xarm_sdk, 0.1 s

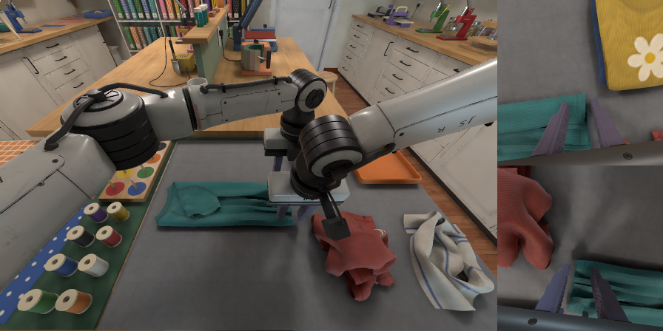R 376 -101 855, 19 0 -98, 0 100 -1, 39. L 481 -101 854, 0 0 -100, 1 -100 0, 38. Base. Head 0 46. Camera 151 0 1258, 70 0 -72, 0 -100 0
right.set_servo_cartesian([375.7, -100.9, 855.4, -179.7, 10.7, -179.7])
right.set_gripper_position(256)
left.set_servo_cartesian([481.1, -101.2, 854.1, 179.8, 0.0, 0.5])
left.set_gripper_position(253)
base.move(0.0, 0.0, 0.0)
head.move(-0.1, 45.7)

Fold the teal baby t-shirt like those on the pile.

right.set_servo_cartesian([374.8, -99.6, 844.4, -180.2, 10.7, -179.3])
left.set_servo_cartesian([482.0, -100.2, 842.6, 179.9, 0.0, 0.5])
base.move(0.1, 0.0, 0.0)
head.move(-0.1, 45.8)
